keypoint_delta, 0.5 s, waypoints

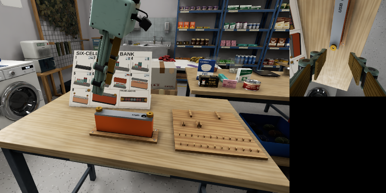R -130 147 456, -31 93 19, -15 15 -98, 60. Base. Camera 363, 0 40 92, 100 -1 0

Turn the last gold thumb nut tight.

R540481445494472536489497543 B500500500
